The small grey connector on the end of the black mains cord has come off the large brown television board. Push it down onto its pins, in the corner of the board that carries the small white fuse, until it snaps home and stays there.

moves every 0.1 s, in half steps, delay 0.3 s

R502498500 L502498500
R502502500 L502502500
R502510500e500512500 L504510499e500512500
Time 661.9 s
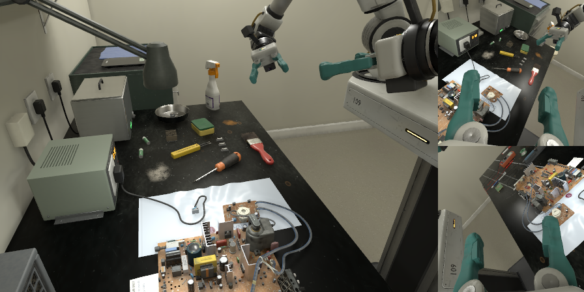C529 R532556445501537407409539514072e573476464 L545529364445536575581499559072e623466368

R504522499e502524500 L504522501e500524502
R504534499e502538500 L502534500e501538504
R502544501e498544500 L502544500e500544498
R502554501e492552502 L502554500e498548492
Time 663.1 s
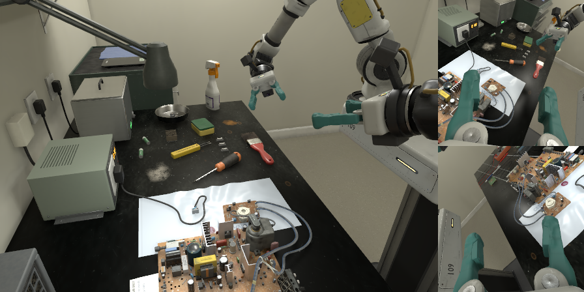C529 R532577445501537407409539514072e572495464 L545550364445536576581499559072e623484367

R502544501e500546500 L502544500e500546500
R502544501e500546500 L502544500e500546500
R502544500e500546500 L502544500e500546500
R502542500e502544500 L504542499e500546502
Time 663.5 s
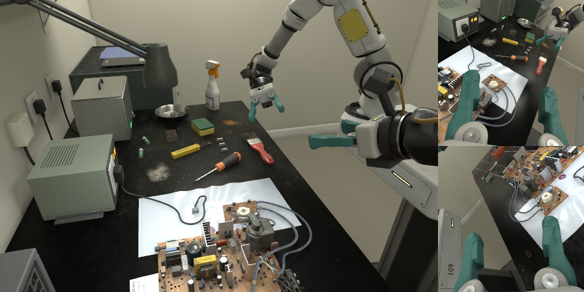C529 R532585445501537407409539514072e572504464 L545559364445536576581499559072e622493367

R502544500e502546500 L504544499e500546502
R504544499e502546500 L502544501e500546502
R504542499e502544500 L502542501e500546502
R502536500e506542499 L502536500e501546506
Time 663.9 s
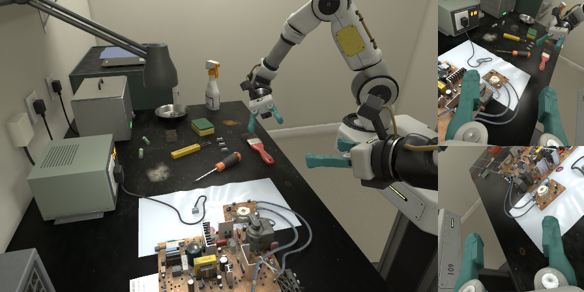C529 R532594445501537407409539514072e572513464 L545568364445536576581499559072e622502367

R502524501e508532498 L502524500e502538510
R502512501e506518499 L502512500e501522506
hold
hold
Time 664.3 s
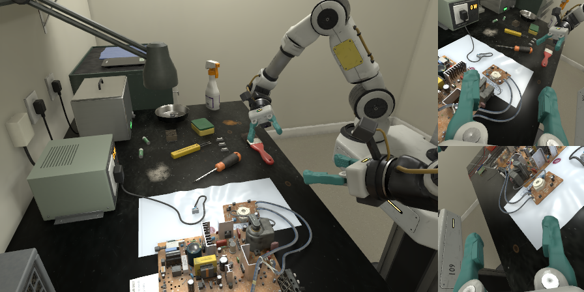C529 R532603445501537407409539514072e573523464 L545576364445536575581499559072e623513368

hold
hold
R471506474508498508464
R442514446516498517500
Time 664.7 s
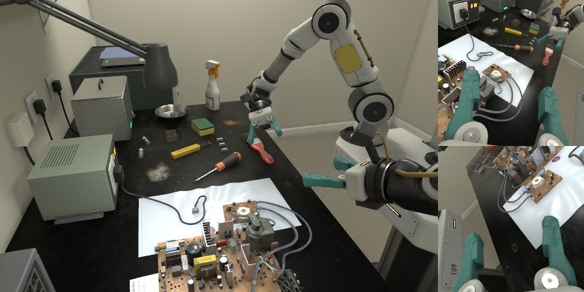C529 R532603445501537407409539514072e573524464 L545577364445536575581499559072e623514368

R423516430524496521500
R421518431524496521500
R419516431524498521500
R421518431524498521500
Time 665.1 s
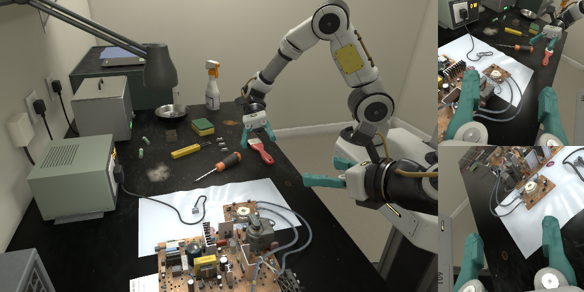C529 R525605439500543410406532515070e572524462 L545577364445536575581499559072e623514368

R421516431524498523500
R419518431524498523500
R419516431522498523500
R419516431522498523500
